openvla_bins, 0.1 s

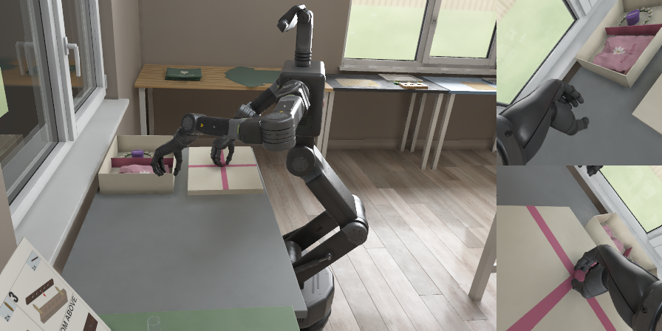R -103 -11 1807, -5 91 41, -83 19 -52, 18, tips 15 32 123, 21 64 125, 4 67 125, -12 61 121, -28 63 109. L -277 21 1493, -5 91 42, 96 16 -23, 31, tips 15 -24 124, 21 -70 126, 4 -70 126, -13 -70 121, -27 -72 109. Base. Camera 812, 5 -91 -41

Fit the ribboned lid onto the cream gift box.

126 121 125 128 128 128 9 128 128 128 128 127 127 128 128 128 128 127 128 128 128 128 128 128 128 128 128 128 84 128 128 128 128 128 128 128 128 128 128 128 128 128 128 128 128 128 128
